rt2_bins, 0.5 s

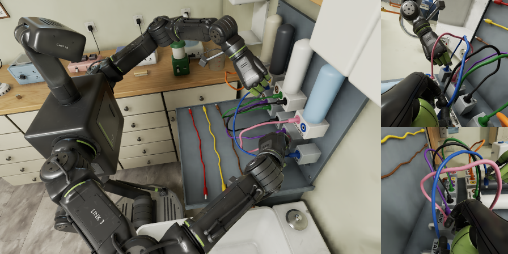R 637 -197 140, 70 12 -70, 0 99 17, 8, tips 18 31 106, 18 64 107, 6 44 73, -10 41 63, -22 39 57. L 617 -19 255, 62 12 -78, 0 99 15, 0, tips 17 -35 107, 19 -50 109, 6 -45 63, -10 -43 56, -22 -42 51. Base. Camera 364 -544 676, 2 70 -72, 99 -12 -9

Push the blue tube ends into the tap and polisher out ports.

0 105 74 143 113 126 111 236 127 129 128 128 128 128 128 128 129 128 128 129 128 128 130 127 56 123 122 129 128 255 128 128 128 128 128 128 128 128 128 128 128 128 128 128 128 128 128 128
